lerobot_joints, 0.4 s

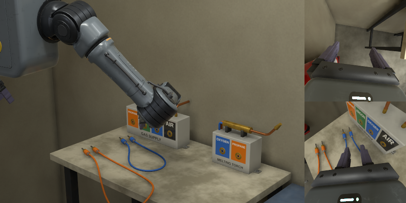R joints 15 43 -36 96 -39 -16 -140, 510 -163 965, 46 56 -68, 77 -63 0, 32. L joints -15 53 20 86 -66 -14 -129, 418 551 984, 45 -20 -87, -25 -97 9, 94. Torso joints 601. Base. Camera -1042 -1231 1674, 79 53 -31, 55 -83 -2
{"right_j1.pos": 14.7, "right_j2.pos": 42.7, "right_j3.pos": -35.8, "right_j4.pos": 96.4, "right_j5.pos": -39.0, "right_j6.pos": -16.0, "right_j7.pos": -140.1, "right_grip.pos": 34, "left_j1.pos": -15.1, "left_j2.pos": 52.9, "left_j3.pos": 20.5, "left_j4.pos": 85.8, "left_j5.pos": -65.7, "left_j6.pos": -14.4, "left_j7.pos": -129.3, "left_grip.pos": 100, "t1.pos": 601.5, "forward.pos": 0.0, "left.pos": 0.0, "turn_left.pos": 0.0}

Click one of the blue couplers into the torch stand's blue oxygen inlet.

{"right_j1.pos": 26.5, "right_j2.pos": 29.1, "right_j3.pos": -43.1, "right_j4.pos": 81.4, "right_j5.pos": -43.3, "right_j6.pos": -18.5, "right_j7.pos": -146.0, "right_grip.pos": 34, "left_j1.pos": -15.1, "left_j2.pos": 52.9, "left_j3.pos": 20.5, "left_j4.pos": 85.8, "left_j5.pos": -65.7, "left_j6.pos": -14.3, "left_j7.pos": -129.3, "left_grip.pos": 100, "t1.pos": 601.1, "forward.pos": 0.0, "left.pos": 0.0, "turn_left.pos": 0.0}
